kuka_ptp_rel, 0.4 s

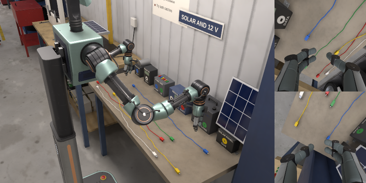R joints 20 42 86 40 -104 -40, 500 -492 1087, 5 -2 -100, 80 60 2, 27, tips 0 -25 145, 12 19 146, -12 19 146. L joints 21 15 88 12 -110 35, 516 346 1030, -2 5 -100, -80 -59 -1, 26, tips 0 25 145, 12 -18 146, -12 -18 146. Torso joints 917. Base. Camera -301 -1279 1964, 41 75 -52, 87 -49 -1

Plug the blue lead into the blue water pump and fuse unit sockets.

R: PTP_REL {A1 6.64, A2 -6.14, A3 -8.51, A4 -9.49, A5 0.44, A6 7.08}
R: GRIP(26.3)
R: SET_thumb({thumb_x 0.0, thumb_y -11.4, thumb_z 4.9})
R: SET_index({index_x 0.0, index_y 13.1, index_z 4.3})
R: SET_middle({middle_x 0.0, middle_y 13.1, middle_z 4.3})
L: PTP_REL {A1 4.60, A2 -0.32, A3 -5.05, A4 -1.76, A5 0.74, A6 -13.94}
L: GRIP(26.8)
L: SET_thumb({thumb_x 0.0, thumb_y 11.4, thumb_z 5.9})
L: SET_index({index_x 0.0, index_y -14.3, index_z 5.3})
L: SET_middle({middle_x 0.0, middle_y -14.3, middle_z 5.3})
